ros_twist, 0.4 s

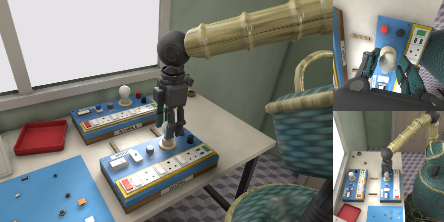R 436 126 119, 0 0 -100, -99 -17 0, 52. Camera -81 334 509, 80 -30 -52, -32 -94 5

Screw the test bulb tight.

twist: {linear: {x: 0.001, y: 0.002, z: 0.004}, angular: {x: 0.00, y: 0.00, z: 1.98}}
gripper: {position: 0.052}
